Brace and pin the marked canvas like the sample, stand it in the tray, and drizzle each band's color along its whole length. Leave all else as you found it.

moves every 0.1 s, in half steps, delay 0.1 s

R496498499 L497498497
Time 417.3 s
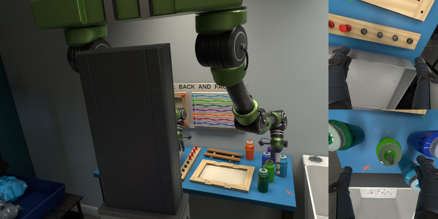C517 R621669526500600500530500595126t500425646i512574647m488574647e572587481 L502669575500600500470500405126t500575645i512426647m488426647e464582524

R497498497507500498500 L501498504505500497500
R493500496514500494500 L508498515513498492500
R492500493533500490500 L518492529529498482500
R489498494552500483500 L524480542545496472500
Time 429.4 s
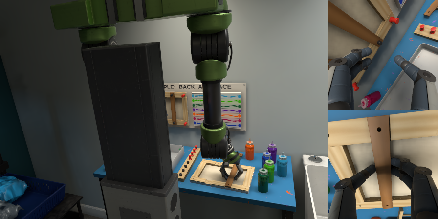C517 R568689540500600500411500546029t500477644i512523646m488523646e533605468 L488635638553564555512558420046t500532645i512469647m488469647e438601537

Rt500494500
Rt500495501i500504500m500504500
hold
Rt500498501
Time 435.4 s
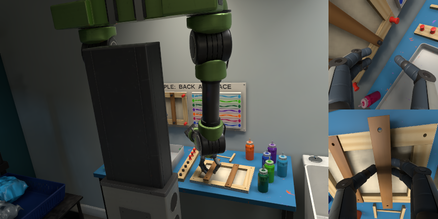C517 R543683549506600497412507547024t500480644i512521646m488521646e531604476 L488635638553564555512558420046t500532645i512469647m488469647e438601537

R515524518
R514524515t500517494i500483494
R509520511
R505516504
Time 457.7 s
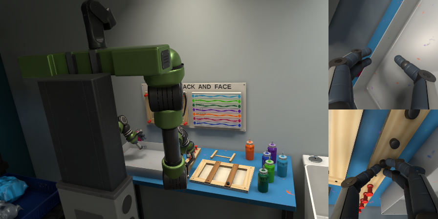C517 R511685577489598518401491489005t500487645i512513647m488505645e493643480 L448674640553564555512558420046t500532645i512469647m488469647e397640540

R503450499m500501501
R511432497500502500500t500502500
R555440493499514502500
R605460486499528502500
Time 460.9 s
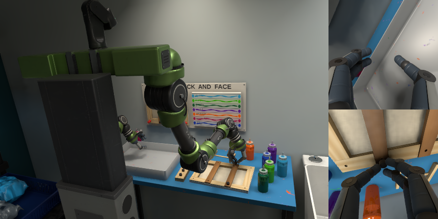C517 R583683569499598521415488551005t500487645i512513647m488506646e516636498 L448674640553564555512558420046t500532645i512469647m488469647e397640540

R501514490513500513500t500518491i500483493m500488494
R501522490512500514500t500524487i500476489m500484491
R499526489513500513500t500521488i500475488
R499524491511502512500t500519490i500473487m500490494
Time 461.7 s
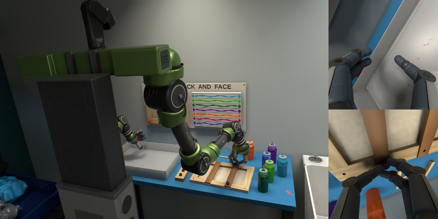C517 R584686568489594531417474550000t500493641i512516648m488498642e518636495 L447674640553564555512559420046t500532645i512469647m488469647e397640540

hold
Rt500515493i500470485
R497508497
R499498497
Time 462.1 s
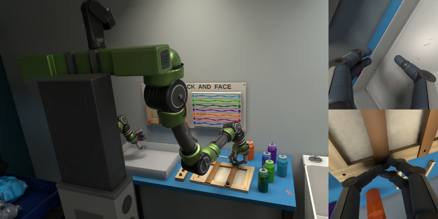C517 R584686568489594531417474550000t500493642i512515647m488498642e518636495 L447674640553564555512559420046t500532645i512469647m488469647e397640540

R500494500t500508497i500484494m500495498
R500494500t500501500i500500501m500500501
R500494500t500499499i500502500m500502500
Rt500498499i500503500m500503500
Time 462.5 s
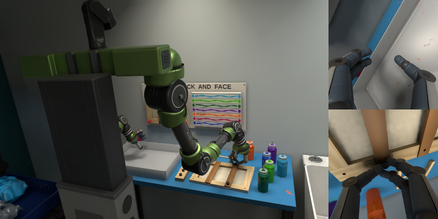C517 R584686568489594531418474550000t500491643i512516648m488499643e518636496 L448674640553564555512558420046t500532645i512469647m488469647e397640540

R497490501t500497499i500503499m500504499
R497476501501498498500t500492501i500507499m500514502
R491468503493490496500t500481503i500514499m500525504
R477472507480480489500t500479503i500514499m500528504
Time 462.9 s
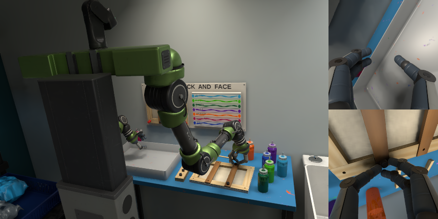C517 R584684568489595531417474549011t500486643i512521647m488506643e518636496 L448674640553564555512558420046t500532645i512469647m488469647e397640540

R463482511469470484500m500522502
R453490514462464479500m500513501
R454496512464466480500
R463502511469470484500t500498500
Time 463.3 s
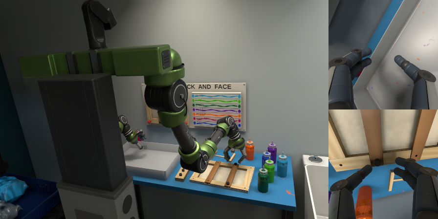C517 R578681570494599513408490538048t500467645i512533647m488531646e515635500 L448674640553564555512558420046t500532645i512469647m488469647e397640540

R473512504478480489500
R484524499487488494500m500501500
R489532494
R492534493
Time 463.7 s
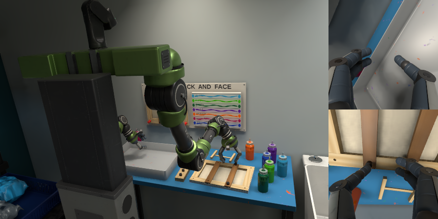C517 R574683571500600500404500527050t500466645i512533647m488532646e513635502 L448674640553564555512558420046t500532645i512469647m488469647e397640540

R492536493t500500501
hold
hold
Rt500501502
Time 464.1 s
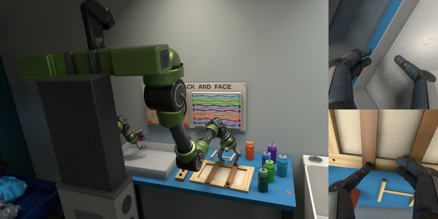C517 R574684571503600500404503527051t500465644i512533647m488533646e512636501 L447674640553564555512559420046t500532645i512469647m488469647e397640540

hold
hold
R497508495
R493490496t500504501i500496500m500496500
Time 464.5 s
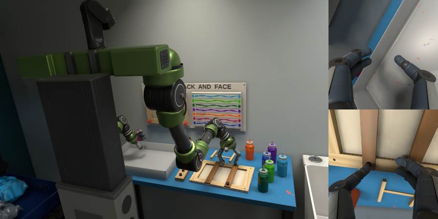C517 R573684571504600499404504527051t500465645i512533647m488533646e512636501 L447674640553564555512558420046t500532645i512469647m488469647e397640540

R464474495505494510500t500512501i500488500m500488500
R428464494508486509500t500512500i500488500
R383462492512476508500t500513499i500488500m500488500
R353472488512468508500t500505498i500497499m500497499
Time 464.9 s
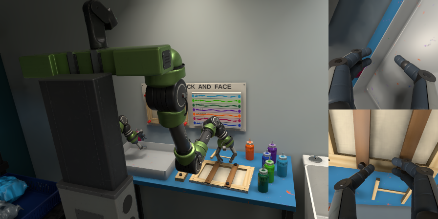C517 R564680570500600503402499521029t500476646i512522647m488522646e507638497 L448674640553564555512558420046t500532645i512469647m488469647e397640540

R336482487514464509500t500513495i500491497m500491497
R334488488514464509500t500501500i500498500m500499500
R335490489514464509500t500510497i500491498m500492498
R335490489512464508500t500497503i500501502m500501502
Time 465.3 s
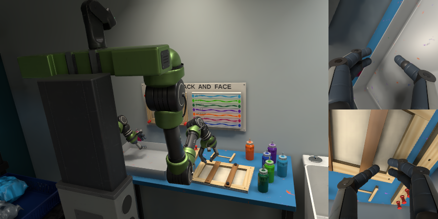C517 R536677569494599510400494500016t500483644i512517646m488517645e497643483 L447674640553564555512558420046t500532645i512469647m488469647e397640540

R338488488512464508500t500504499i500496499m500497499
R346490488512466508500t500512495i500490497m500490497
R381502491510474507500t500498501i500501501m500501501
R422516494507484504500
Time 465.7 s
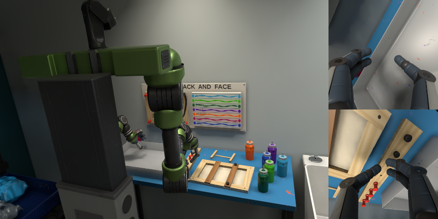C517 R511676567489598515402492480002t500492641i512510644m488510644e493644473 L447674640553564555512558420046t500532645i512469647m488469647e397640540

R463518497503492503500
Rt500495502i500504501
hold
Rm500501500
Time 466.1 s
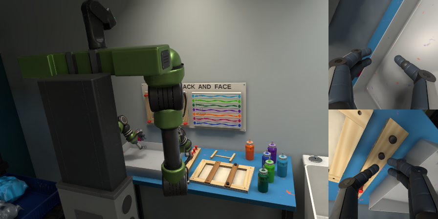C517 R506678567487598516403491476017t500482645i512517647m488516647e492644471 L448674640553564555512558420046t500532645i512469647m488469647e397640540

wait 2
R499508497
R501516498
R501528498
R501532496
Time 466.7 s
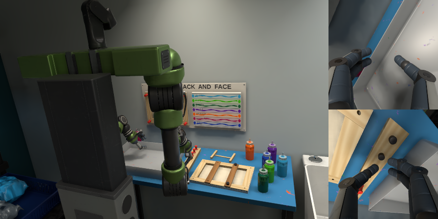C517 R506680567487598516403491476018t500482646i512517647m488517646e492644470 L448674640553564555512558420046t500532645i512469647m488469647e397640540

R501532496
R499528496t500504500i500495500m500496500
Rt500505500m500495500
R499508497t500505500i500495500
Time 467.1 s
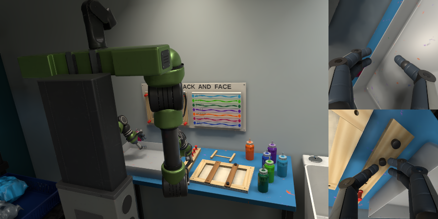C517 R506685567487598515403491476015t500483646i512515647m488516647e492644469 L448674640553564555512558420046t500532645i512469647m488469647e397640540

Rt500505500i500494500m500495500
R499504497t500501500i500499500m500495500
Rm500495500
Rm500495500
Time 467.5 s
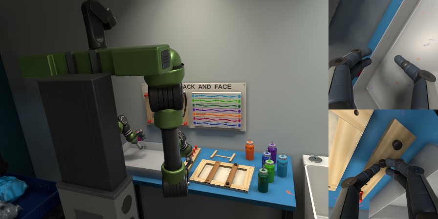C517 R507685567487598516403491476009t500485646i512513648m488510647e492644469 L448674640553564555512558420046t500532645i512469647m488469647e397640540

Rm500495500
Rt500504498i500495498m500499499
Rt500506498i500494498m500499499
hold
